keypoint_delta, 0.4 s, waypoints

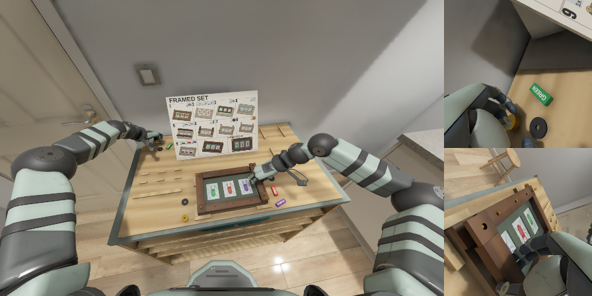R 150 538 316, -4 98 19, -98 0 -19, 25, tips 12 21 104, 20 59 105, 6 58 105, -9 36 47. L -335 558 535, 0 100 -1, -35 0 -94, 24, tips 13 -14 90, 13 -65 91, 5 -37 62, -9 -34 56. Base. Head 0 47. Camera 1449, 0 73 68, 100 0 0

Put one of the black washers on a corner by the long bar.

R501503499484501497514501503t502518495i499495499m499488495r500500500 L500500500502500504498500495t500500500i500500500m500499500r500500500 B500500500
